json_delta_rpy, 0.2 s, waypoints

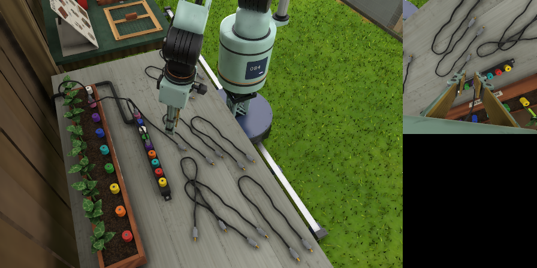R 513 -597 151, -11 -15 -98, 79 -61 1, 27. Camera 1154 -759 930, -57 24 -79, 40 92 0

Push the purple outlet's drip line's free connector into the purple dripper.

{"arm": {"position": {"x": -0.7, "y": 5.8, "z": -3.0}, "rotation": {"roll": 9.4, "pitch": -7.5, "yaw": -3.6}}}
